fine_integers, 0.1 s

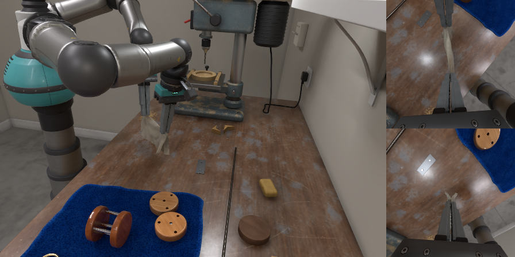R 250 -316 113, -9 15 -98, -100 1 9, 2. L 249 -178 113, -10 -25 -96, -99 -2 11, 2. Camera -61 -915 466, 50 73 -46, 84 -55 4
24951,-31634,11252,-21688,22019,2618,207,24927,-17825,11325,20693,-20096,1503,223

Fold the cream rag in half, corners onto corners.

26649,-31601,10543,-21891,22326,3344,343,26607,-17891,10616,20490,-19742,841,352
